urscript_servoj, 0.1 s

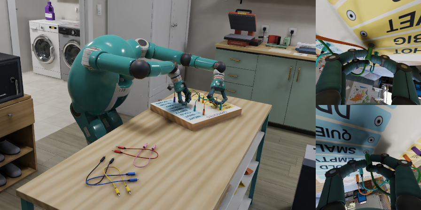R joints 113 36 -82 104 63 -73 9, 521 71 70, 42 19 -89, -2 98 20, 1, tips 0 -12 130, 12 11 132, -12 1 128. L joints 85 56 -48 71 99 -67 -112, 667 164 71, 22 -55 -80, 76 61 -21, 2, tips 0 12 130, 12 -10 131, -12 -4 129. Torso joints 396. Base. Camera 1202 -1532 705, -45 82 -35, 87 50 6
servoj([1.9641, 0.6241, -1.4309, 1.8079, 1.1075, -1.2699, 0.1597]) # right
rq_move(254) # right
set_thumb([0.000, -0.012, 0.130]) # right
set_index([0.012, 0.011, 0.132]) # right
set_middle([-0.012, 0.001, 0.128]) # right
servoj([1.4861, 0.9793, -0.8343, 1.2368, 1.7193, -1.1709, -1.9507]) # left
rq_move(251) # left
set_thumb([0.000, 0.012, 0.130]) # left
set_index([0.012, -0.010, 0.131]) # left
set_middle([-0.012, -0.004, 0.129]) # left
set_torso([0.396])
set_base([0.000, 0.000, 0.0000])

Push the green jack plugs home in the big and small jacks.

rq_move(255) # right
set_thumb([0.000, -0.005, 0.126]) # right
set_index([0.012, 0.002, 0.127]) # right
servoj([1.4850, 0.9782, -0.8341, 1.2355, 1.7185, -1.1706, -1.9516]) # left
rq_move(255) # left
set_thumb([0.000, 0.007, 0.127]) # left
set_index([0.012, -0.004, 0.129]) # left
